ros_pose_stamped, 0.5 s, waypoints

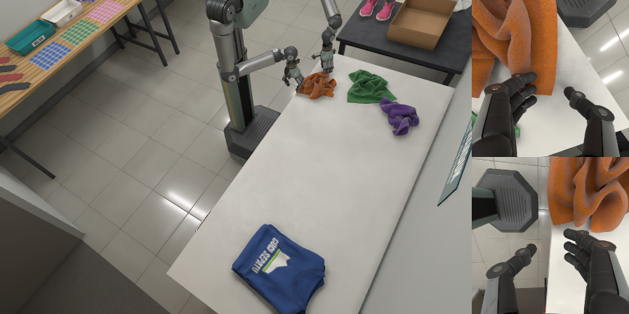R 332 -8 880, 8 1 -100, 99 12 8, 44, tips 0 -32 145, 23 30 147, 0 30 147, -23 31 146. L 424 249 828, 4 -7 -100, -70 71 -8, 45, tips 0 32 145, 23 -30 147, 0 -30 147, -23 -30 147. Base. Camera 939 -1230 2266, -39 38 -84, 83 54 -14
right_pose: {position: {x: 0.3323, y: -0.0084, z: 0.8803}, orientation: {x: 0.662, y: 0.749, z: 0.030, w: 0.027}}
right_gripper: {position: 0.0444}
right_thumb: {thumb_x: 0.0000, thumb_y: -0.0320, thumb_z: 0.1448}
right_index: {index_x: 0.0230, index_y: 0.0298, index_z: 0.1466}
right_middle: {middle_x: 0.0000, middle_y: 0.0301, middle_z: 0.1467}
right_ring: {ring_x: -0.0230, ring_y: 0.0307, ring_z: 0.1463}
left_pose: {position: {x: 0.4240, y: 0.2493, z: 0.8277}, orientation: {x: -0.378, y: 0.925, z: -0.039, w: 0.008}}
left_gripper: {position: 0.0446}
left_thumb: {thumb_x: 0.0000, thumb_y: 0.0319, thumb_z: 0.1449}
left_index: {index_x: 0.0230, index_y: -0.0303, index_z: 0.1466}
left_middle: {middle_x: 0.0000, middle_y: -0.0303, middle_z: 0.1466}
left_ring: {ring_x: -0.0230, ring_y: -0.0301, ring_z: 0.1466}
base: {forward: 0.0000, left: 0.0000, turn_left: 0.000}

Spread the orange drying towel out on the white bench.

right_pose: {position: {x: 0.3293, y: -0.0027, z: 0.8745}, orientation: {x: 0.654, y: 0.756, z: 0.022, w: 0.018}}
right_gripper: {position: 0.0450}
right_thumb: {thumb_x: 0.0000, thumb_y: -0.0325, thumb_z: 0.1449}
right_index: {index_x: 0.0230, index_y: 0.0302, index_z: 0.1467}
right_middle: {middle_x: 0.0000, middle_y: 0.0305, middle_z: 0.1468}
left_pose: {position: {x: 0.4408, y: 0.2330, z: 0.8215}, orientation: {x: -0.378, y: 0.925, z: -0.038, w: 0.009}}
left_gripper: {position: 0.0448}
left_thumb: {thumb_x: 0.0000, thumb_y: 0.0325, thumb_z: 0.1447}
left_index: {index_x: 0.0230, index_y: -0.0294, index_z: 0.1466}
left_middle: {middle_x: 0.0000, middle_y: -0.0294, middle_z: 0.1466}
left_ring: {ring_x: -0.0230, ring_y: -0.0292, ring_z: 0.1465}
base: {forward: -0.0001, left: 0.0001, turn_left: 0.000}
